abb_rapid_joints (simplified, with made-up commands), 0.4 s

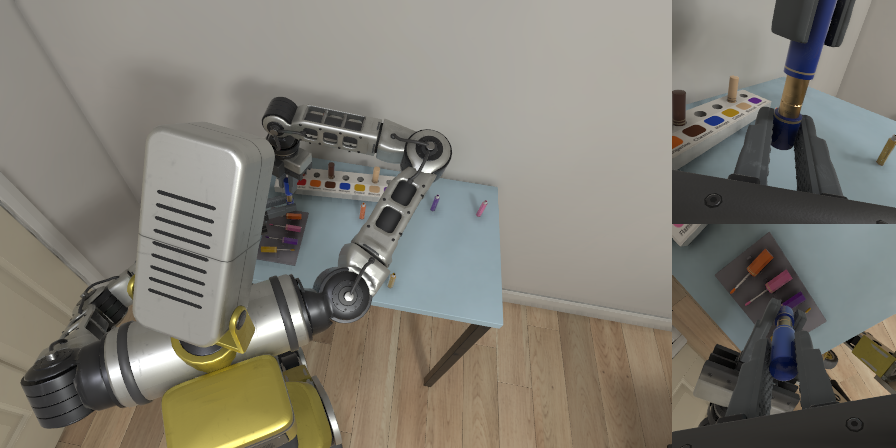R joints 120 54 -106 112 -71 92 108, 394 -224 222, 0 0 -100, -79 -62 0, 18. L joints 46 7 -68 86 -62 26 -72, 393 -224 149, -2 -100 0, -100 2 0, 18. Torso joints 354. Base. Camera -216 -89 999, 50 -22 -84, -35 -94 3
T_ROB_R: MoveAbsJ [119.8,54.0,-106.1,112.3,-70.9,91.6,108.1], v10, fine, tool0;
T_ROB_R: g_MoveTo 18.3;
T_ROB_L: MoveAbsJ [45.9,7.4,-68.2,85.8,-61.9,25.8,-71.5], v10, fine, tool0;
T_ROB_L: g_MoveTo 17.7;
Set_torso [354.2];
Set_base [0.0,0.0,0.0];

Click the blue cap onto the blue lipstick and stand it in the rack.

T_ROB_R: MoveAbsJ [118.6,54.2,-106.6,113.0,-72.1,90.4,108.4], v30, fine, tool0;
T_ROB_R: g_MoveTo 0.0;
T_ROB_L: g_MoveTo 0.0;
Set_base [0.0,-0.1,0.0];
